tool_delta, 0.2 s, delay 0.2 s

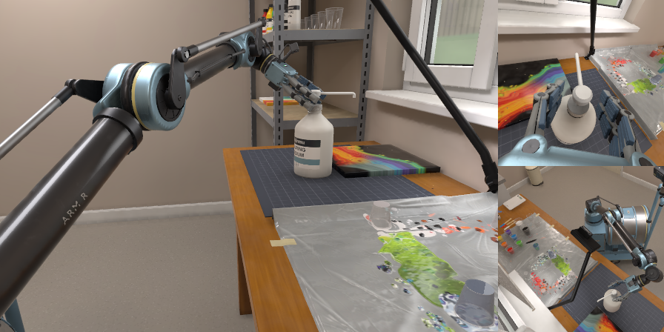R 189 120 1024, 74 57 -36, -44 1 -90, 70. Camera 353, -1 30 95, 100 2 0

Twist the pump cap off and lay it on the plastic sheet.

R499499500500500500460
